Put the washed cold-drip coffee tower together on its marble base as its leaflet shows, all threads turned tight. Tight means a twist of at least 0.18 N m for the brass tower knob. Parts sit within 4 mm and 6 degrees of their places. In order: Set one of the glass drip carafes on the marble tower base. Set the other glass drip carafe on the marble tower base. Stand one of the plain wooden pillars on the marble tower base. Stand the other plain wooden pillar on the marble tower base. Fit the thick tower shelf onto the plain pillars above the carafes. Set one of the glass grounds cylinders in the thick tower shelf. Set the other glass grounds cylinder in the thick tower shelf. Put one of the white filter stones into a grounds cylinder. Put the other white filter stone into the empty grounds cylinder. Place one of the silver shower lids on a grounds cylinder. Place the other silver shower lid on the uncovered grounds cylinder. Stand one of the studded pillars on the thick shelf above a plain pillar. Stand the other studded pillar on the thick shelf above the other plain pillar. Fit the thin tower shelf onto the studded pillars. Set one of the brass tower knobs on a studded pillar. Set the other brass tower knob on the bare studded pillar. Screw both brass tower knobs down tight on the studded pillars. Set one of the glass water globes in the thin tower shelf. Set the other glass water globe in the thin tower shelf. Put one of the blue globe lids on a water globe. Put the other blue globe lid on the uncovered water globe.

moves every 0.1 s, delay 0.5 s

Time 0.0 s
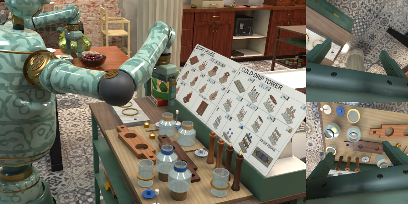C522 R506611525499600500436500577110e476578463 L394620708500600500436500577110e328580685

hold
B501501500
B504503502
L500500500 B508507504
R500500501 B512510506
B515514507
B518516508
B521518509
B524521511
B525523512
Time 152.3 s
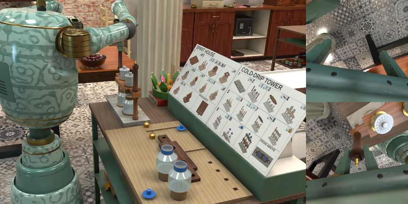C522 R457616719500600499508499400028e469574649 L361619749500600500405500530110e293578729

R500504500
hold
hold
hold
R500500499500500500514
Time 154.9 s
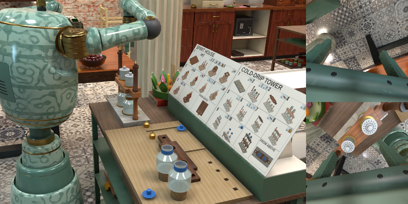C522 R474605678500600501476501403096e500564609 L361619749500600500405500530110e293578729

R521527457500510500500
R520529458500510501500
R520529458500510501500
R520529459499510500500
R520528459499510500500
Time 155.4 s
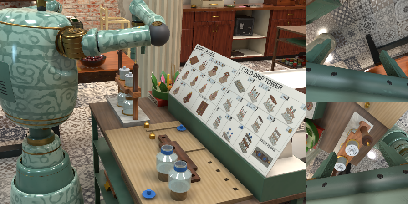C522 R486609652499600501456501410096e504569580 L361619749500600500405500530110e293578730

R519528459500510500500
R519528458500510500500
R520528458500510500500
R520528459500510501500
R520529459500510501500
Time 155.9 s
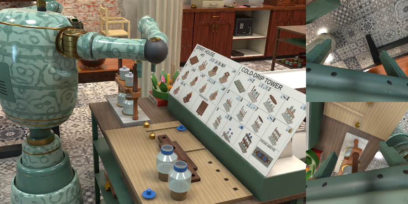C522 R496625628498600501440500420096e499577554 L361619749500600500405500530110e293578730

R521528460500510500500
R521528459500510500500
R520528459500510500500
R520528459500510500500
R520528459500509500500e489500488
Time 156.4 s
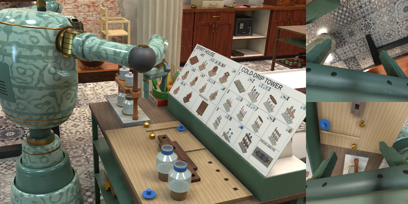C522 R505639607498600502427500432096e489577537 L361619749500600500405500530110e293578730

R520528459500510500500
R519527461500510500500
R517526463500509500500
R516523468500508500500
R513521473500506500500
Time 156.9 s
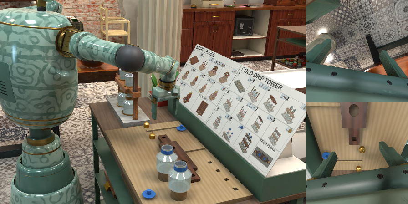C522 R516656582497600502415499448096e479575525 L361619749500600500405500530110e293578730

R510518480500504500500
R506515487500503500500
R503511493500502500500
R502506497
hold
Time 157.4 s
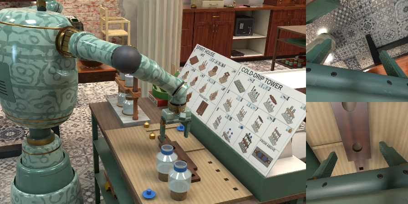C522 R524669563497600503408499462096e478575524 L361619749500600500405500530110e293578730

hold
hold
hold
R499499500
R499499501
